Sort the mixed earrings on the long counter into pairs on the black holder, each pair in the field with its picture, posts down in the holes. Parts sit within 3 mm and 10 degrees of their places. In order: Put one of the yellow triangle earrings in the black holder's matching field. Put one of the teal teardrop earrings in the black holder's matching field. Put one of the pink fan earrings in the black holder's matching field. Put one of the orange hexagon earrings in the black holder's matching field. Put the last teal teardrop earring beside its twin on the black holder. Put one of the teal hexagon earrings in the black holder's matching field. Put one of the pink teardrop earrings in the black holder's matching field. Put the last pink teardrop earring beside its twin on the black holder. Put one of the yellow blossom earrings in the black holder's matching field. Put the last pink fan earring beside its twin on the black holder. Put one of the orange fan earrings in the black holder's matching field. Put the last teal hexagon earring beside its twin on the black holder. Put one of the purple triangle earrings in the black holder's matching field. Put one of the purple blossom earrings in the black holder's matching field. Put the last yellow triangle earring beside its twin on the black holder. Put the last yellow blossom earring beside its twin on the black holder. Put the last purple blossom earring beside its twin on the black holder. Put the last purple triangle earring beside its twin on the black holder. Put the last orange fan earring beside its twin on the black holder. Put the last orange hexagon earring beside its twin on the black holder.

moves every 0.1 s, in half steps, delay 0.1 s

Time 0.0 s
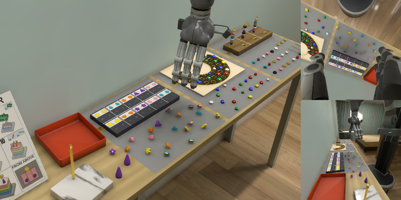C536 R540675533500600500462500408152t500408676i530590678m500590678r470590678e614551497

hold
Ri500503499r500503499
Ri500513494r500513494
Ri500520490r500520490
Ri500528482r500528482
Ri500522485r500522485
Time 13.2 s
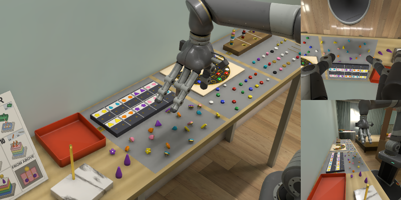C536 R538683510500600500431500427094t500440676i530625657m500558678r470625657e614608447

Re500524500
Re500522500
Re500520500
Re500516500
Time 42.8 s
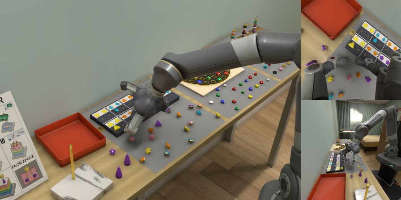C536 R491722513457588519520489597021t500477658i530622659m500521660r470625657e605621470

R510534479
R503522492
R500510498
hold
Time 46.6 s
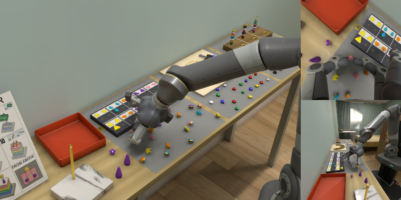C536 R493727509456588520521488597010t500481658i530614666m500515661r470613666e605620464

hold
hold
Ri500497502r500497502
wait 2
Ri500497502r500497502
Rr500497502
Ri500497502
Ri500497502r500497502
Rr500497502
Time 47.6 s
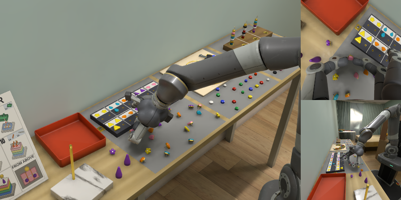C536 R494727509456588520521488597010t500481658i530609669m500515661r470608669e605620464

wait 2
R500494500i500489506r500488506
R500486500e508498499
R502474504i500489506r500488506e510498495
R505466514498498496500i500492504r500492504e505498494
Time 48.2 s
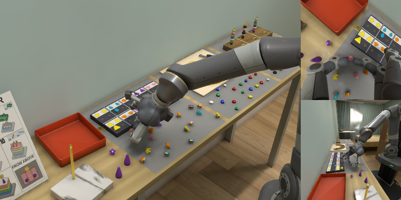C536 R493725509456588520521488597010t500481658i530600674m500515661r470598675e606620463

R509472531497494488500r500495502e500504522
R513482555496492480500e495514559
R521492581496488472500e488526589
R526496596497486466500e475536603
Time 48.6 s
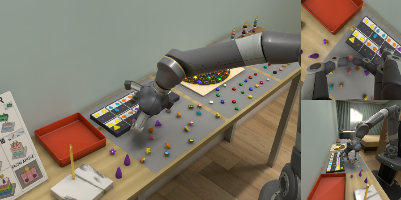C536 R496719516463592517516489598010t500481658i530593678m500515661r470590678e606621468

R531500608499486462500e463544602
R532502612499486460500
R532502612500484458500
R529502610502484458500
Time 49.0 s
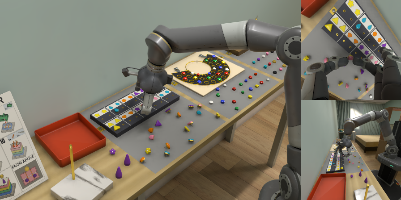C536 R503719539488599512502488599010t500481658i530593678m500515661r470590678e599630490

R529500608504484457500
R529502610507484459500
R529502606509484461500
R529504600511486461500e426568528
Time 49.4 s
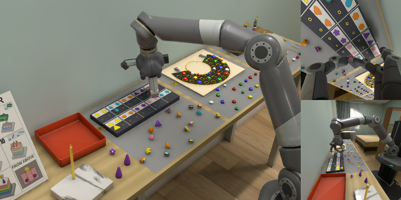C536 R511719563517598514486489598010t500481658i530593678m500515661r470590678e583643502

R523512582511488467500
R515522561508490475500
R509528537507492485500
R504532518505496494500
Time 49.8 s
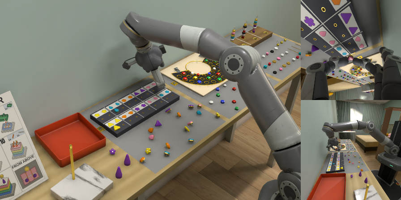C536 R516722582538590521474488596010t500481658i530593678m500515661r470590678e569657508

R505522508
R502512502
hold
hold
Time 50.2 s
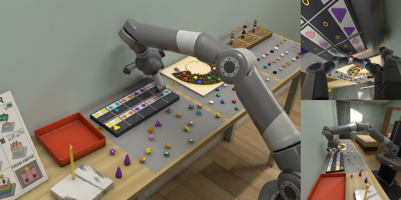C536 R517727584540588524472487595010t500481658i530593678m500515661r470590678e568658509

R500500500
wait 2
R500504500500502500500
R498510502502504502500
R498512502502504502500
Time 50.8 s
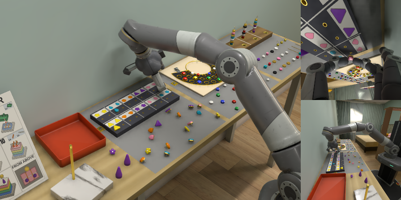C536 R517728585540589524474487596010t500481658i530593678m500515661r470590678e568659509

R500510502500502502500
R500510500
R500508500
hold
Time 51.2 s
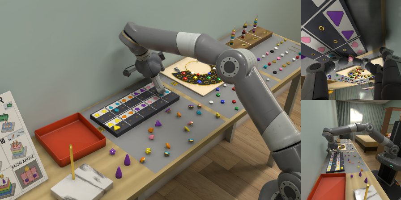C536 R517730585539589523475486596010t500481658i530593678m500515661r470590678e569659510

hold
hold
Rt500501499i500499500m500498499
Rt500499500i500499500m500499500
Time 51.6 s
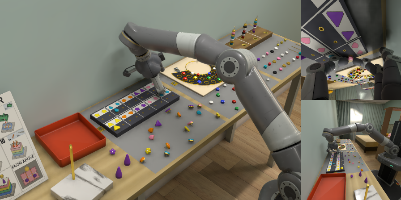C536 R517730585539589523475486596010t500481658i530593678m500515661r470590678e569659510

Rt500498500i500501500m500502500
Rt500497500i500501500m500503500
Rt500494500i500508496m500507500r500508497
Rt500496500i500516491r500520490
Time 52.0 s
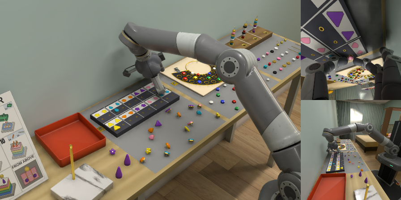C536 R517730585539589523475486596014t500479658i530593678m500517661r470591678e569659510

Ri500517491r500521489
Ri500516490r500519489
Ri500516489r500515489
Ri500519486r500512490
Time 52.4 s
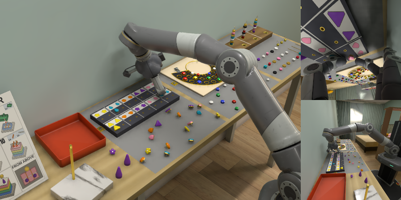C536 R517730584540589523475486596022t500476658i530603673m500521661r470614666e569659510

R498494504i500523482r500508493
R498486504i500524481r500505496
R500470500502500504500i500525479
R501450492501500512500i500526478r500501499
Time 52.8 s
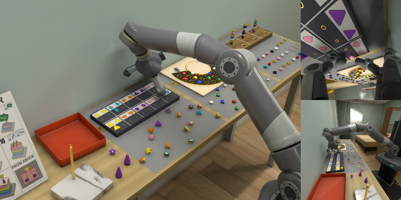C536 R518729584540589522476487596023t500476658i530606671m500521661r470624657e568659510

R510448473496498522500i500526477
R518462450491498533500i500524477
R527476435489498539500i500519481e609408457
R534486427487500541500i500506493e605408437
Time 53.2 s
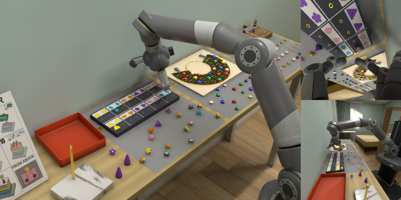C536 R520721576523596517478488597023t500476658i530628653m500522661r470624657e580648507

R538494423485502541500i500498502e602422431
R540500424485504541500i500492508
R538506428487504541500i500495505
R534510433487502539500
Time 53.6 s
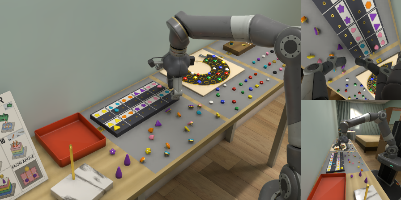C536 R528720559493599508483491598023t500476658i530628654m500522661r470625657e602630492

R533516435487502537500i500498502
R526524450491504531500
R517532464494504523500
R508530481495502512500
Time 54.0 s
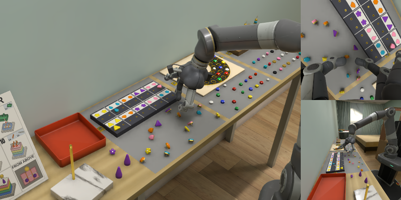C536 R533724547469595502487493599023t500476658i530625656m500522661r470625657e614622476

R503518494
R500508498
hold
hold
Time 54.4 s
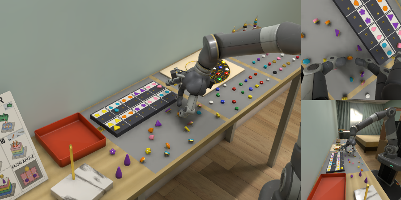C536 R534728545466594501487495599023t500476658i530625657m500522661r470625657e615622475

R500510502
R500520502
R500522500
R498520500
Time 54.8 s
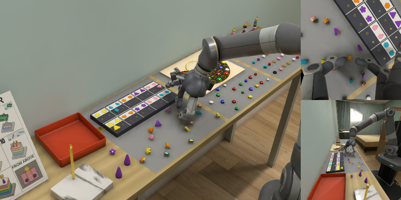C536 R534731545466594500487495599023t500476658i530625657m500522661r470625657e615623477

R498516500
R500512502
R502506500
hold
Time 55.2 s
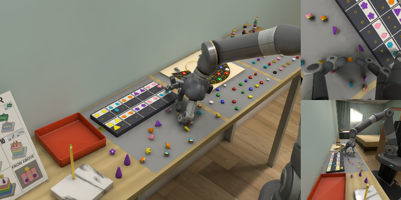C536 R534734545466594501487495599023t500476658i530625657m500522661r470625657e615623479

R500500500
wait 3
Rt500505500m500494500
hold
Rt500505500
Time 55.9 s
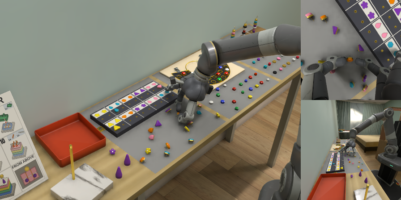C536 R534734545466594501487495599021t500476658i530625657m500521661r470625657e615623479

Rt500504500m500494499
Rt500503500m500494499
Rt500499499i500499501m500497498r500499501
Ri500495504r500495504
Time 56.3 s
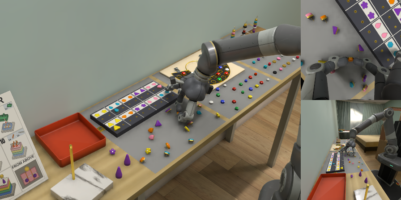C536 R534734545466594501487495599012t500480659i530625657m500516661r470625657e615623479

Rt500500498i500493506r500494505
Rt500503499i500493506m500497499r500493506
Rt500503499i500494505r500495504
Ri500495504r500495504
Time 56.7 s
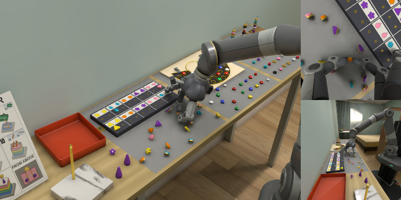C536 R534734545466594501487495599012t500479658i530619662m500515660r470619661e615623479

hold
R500494500
R500484500i500498501r500498501
R500462500
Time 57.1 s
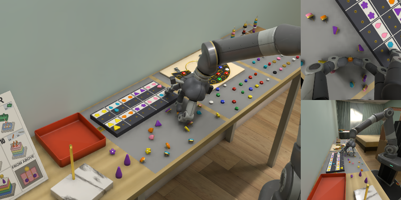C536 R534734545466594501487495599012t500479658i530615665m500515661r470615665e615623479

R498438500500502500500
R496436500500508498500e497490470
R492456501500514496500
R484478503499526492500
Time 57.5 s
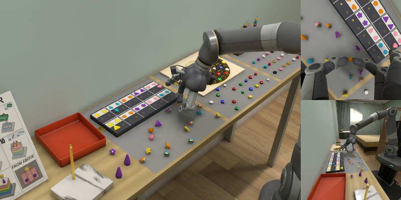C536 R534722545466594502490494599012t500480658i530613666m500515661r470613666e615621473

R476492504499538488500
R472498502499546484500
R468500505496552482500
R466500505494558482500
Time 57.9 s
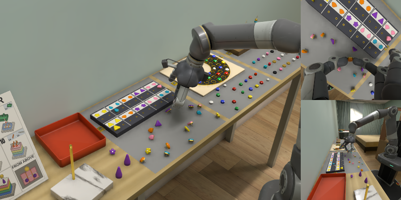C536 R529719546476597509517495598012t500480658i530613666m500515661r470613666e611621472

R462500507492566481500
R457500508488572481500
R453500510484578481500e436542570
R455500512482580481500e430552572
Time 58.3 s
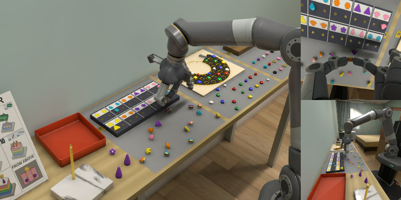C536 R521719548495599509562496578012t500480658i530613666m500515661r470613666e600626483

R455502512479580486500
R455502510477580490500
R457502512475580494500
R459502514474580498500
